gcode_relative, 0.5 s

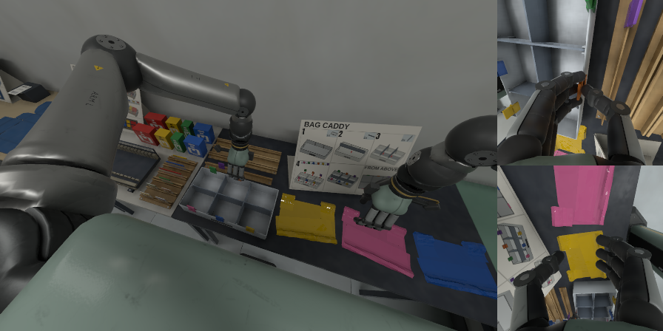R 400 -265 932, 0 0 -100, -100 0 0, 50, tips 0 -35 145, 23 33 146, 0 33 146, -23 33 146. L 459 169 843, -23 1 -97, 97 -3 -23, 1, tips 0 10 144, 23 -1 145, 0 -8 148, -23 -2 145. Base. Head 17 54. Camera 124 21 1423, 55 17 -82, 29 -96 0

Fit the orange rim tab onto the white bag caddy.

T1 G91 G1 X0.0 Y0.0 Z0.0 A0.0 B0.0 C0.0 S49.8
T2 G91 G1 X0.0 Y0.0 Z0.0 A0.0 B0.0 C0.0 S14.8
T2 M100 (thumb) 0.0 8.3 0.3
T2 M100 (index) 0.0 -10.9 0.8
T2 M100 (middle) 0.0 -9.5 -1.3
T2 M100 (ring) 0.0 -10.1 0.4
